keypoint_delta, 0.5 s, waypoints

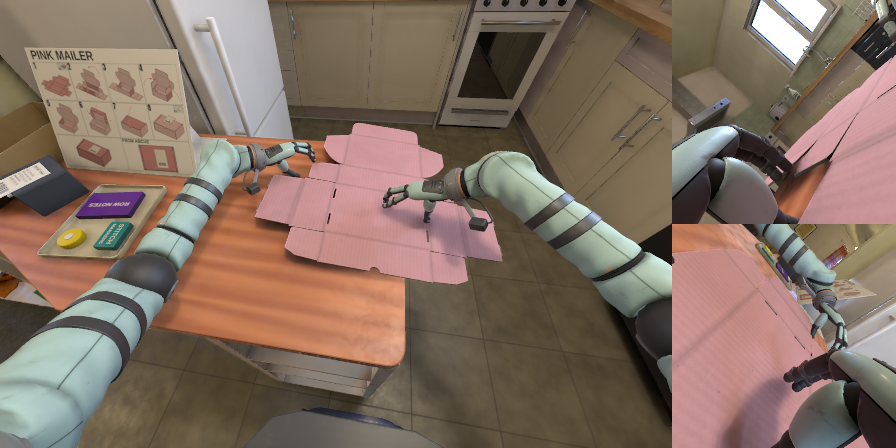R 146 444 381, -19 97 18, -92 -24 32, 81, tips 13 -11 103, 18 89 104, 3 90 105. L -101 432 537, 49 82 29, -71 57 -42, 48, tips 13 -9 105, 18 -69 106, 4 -70 105. Base. Head 9 38. Camera 1262, -3 79 62, 100 4 0

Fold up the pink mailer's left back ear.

R500501500499500501499500501t500501500i500500500 L499500500500501497505495501t500500500m500500500 B500500500
